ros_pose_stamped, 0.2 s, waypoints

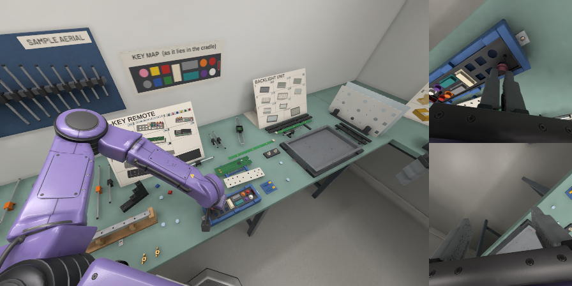R 461 -450 1164, 0 0 -100, 0 100 0, 94. L 384 87 905, 24 -2 -97, 9 100 0, 11. Base. Head 14 46. Camera 129 20 1520, 68 17 -72, 25 -97 0
right_pose: {position: {x: 0.4613, y: -0.4502, z: 1.1644}, orientation: {x: 0.002, y: -1.000, z: -0.002, w: 0.002}}
right_gripper: {position: 0.0940}
left_pose: {position: {x: 0.3841, y: 0.0870, z: 0.9049}, orientation: {x: 0.044, y: 0.992, z: -0.007, w: 0.120}}
left_gripper: {position: 0.0105}
base: {forward: 0.0000, left: 0.0000, turn_left: 0.000}
head: {pan: 0.248, tilt: 0.798}

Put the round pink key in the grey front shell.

right_pose: {position: {x: 0.4611, y: -0.4503, z: 1.1645}, orientation: {x: 0.002, y: -1.000, z: -0.001, w: 0.002}}
left_pose: {position: {x: 0.3874, y: 0.0872, z: 0.8985}, orientation: {x: 0.045, y: 0.990, z: -0.004, w: 0.131}}
left_gripper: {position: 0.0078}
base: {forward: -0.0006, left: 0.0000, turn_left: 0.000}
head: {pan: 0.234, tilt: 0.799}
